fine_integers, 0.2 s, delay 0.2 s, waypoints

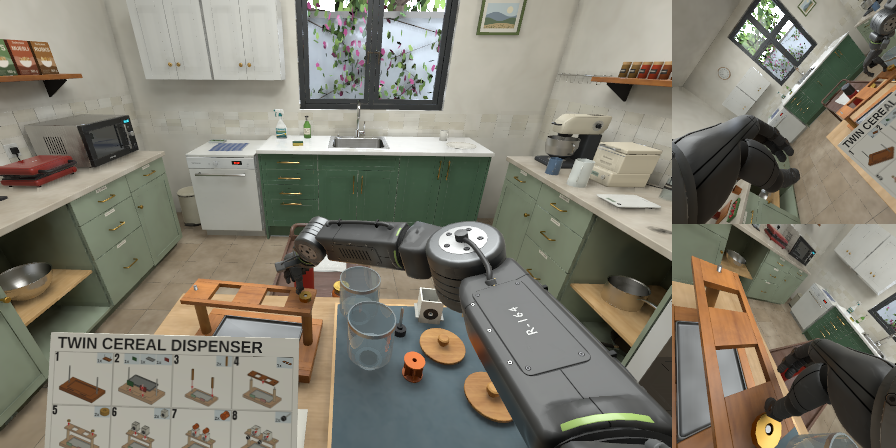R 716 -232 188, 1 2 -100, 100 3 1, 36, tips 14 17 105, 20 66 105, 5 66 105, -8 34 55, -18 33 50. L 574 332 454, 36 -11 -93, -79 50 -36, 16, tips 13 -25 105, 20 -53 105, 5 -54 106, -8 -34 55, -18 -33 50. Base. Head -28 27. Camera 140 -39 670, 78 -42 -46, -47 -88 0
71632,-23175,18829,-21787,-22521,-245,3576,1380,1749,10458,1999,6550,10538,503,6620,10525,-798,3420,5495,-1797,3262,4997,57368,33212,45368,-14032,24836,-4025,1623,1291,-2466,10462,1974,-5319,10532,531,-5380,10558,-793,-3403,5534,-1770,-3304,5015,0,0,0,-4847,4762

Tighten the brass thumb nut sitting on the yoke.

71043,-23486,18137,-21752,-22562,-24,5755,1079,-328,10211,2001,6557,10535,502,6659,10544,-799,3422,5509,-1730,3278,4930,57188,33076,45506,-14020,24824,-4012,1666,1294,-2448,10462,2022,-5287,10530,522,-5347,10555,-793,-3402,5540,-1728,-3214,4917,-11,3,4,-4816,4794
